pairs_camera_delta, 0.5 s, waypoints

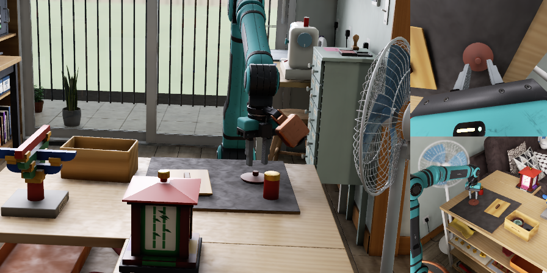R 142 66 1834, -4 96 27, 91 -8 42, 37. Camera 613, 3 -96 -27

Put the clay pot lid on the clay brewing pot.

position x=-2 y=+29 z=+8
